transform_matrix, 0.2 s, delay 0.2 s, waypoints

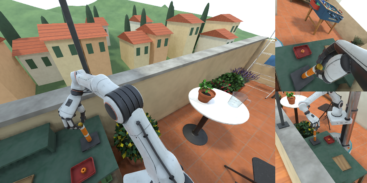R 472 424 999, -1 -1 -100, -81 58 0, 19, tips 21 46 176, 34 86 177, 9 86 177, -14 57 86, -30 57 77. Base. Camera 26 142 1565, 77 -16 -62, -20 -98 0
matrix: -0.584 -0.812 -0.013 0.472 -0.812 0.584 -0.011 0.424 0.016 0.004 -1.000 0.999; gripper: 0.019; thumb: 0.021 0.046 0.176; index: 0.034 0.086 0.177; middle: 0.009 0.086 0.177; ring: -0.014 0.057 0.086; little: -0.030 0.057 0.077
base: 0.000 0.000 0.000

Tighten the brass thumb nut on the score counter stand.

matrix: -0.985 -0.172 -0.006 0.472 -0.172 0.985 0.002 0.423 0.005 0.003 -1.000 1.000; gripper: 0.004; thumb: 0.022 0.060 0.172; index: 0.033 0.080 0.175; middle: 0.009 0.080 0.175; ring: -0.015 0.058 0.080; little: -0.030 0.059 0.073
